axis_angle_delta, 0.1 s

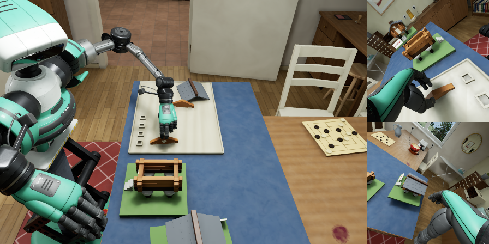R 378 -461 401, 0 0 -100, 100 0 0, 96, tips 15 -12 123, 21 106 124, 4 106 125, -13 107 122, -28 104 102. L 438 169 67, 0 0 -100, -26 97 0, 26, tips 15 -26 124, 24 -67 126, 6 -67 125, -10 -40 66, -22 -39 59. Base. Camera 621 -741 915, -8 76 -64, 99 13 3

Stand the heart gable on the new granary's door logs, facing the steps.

right position: 0.0 0.0 0.0
left position: 0.1 0.0 -0.4; gripper: 2.6; thumb: 0.0 0.1 0.0; index: 0.0 0.0 0.0; middle: 0.0 0.0 0.0; ring: 0.0 0.0 0.0; little: 0.0 0.0 0.0
base: 0.0 0.0 0.0
